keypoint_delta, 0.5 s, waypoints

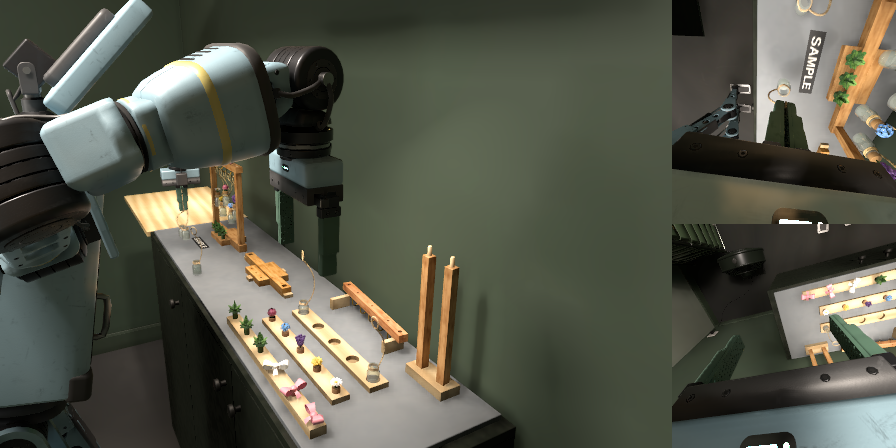R -38 232 607, 0 100 1, -48 0 88, 110. L -474 449 1536, 0 100 1, 92 0 39, 3. Base. Camera 602, 0 31 95, 100 -1 0

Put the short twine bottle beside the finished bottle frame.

R500500500 L503501485498500488505500512 B500500500
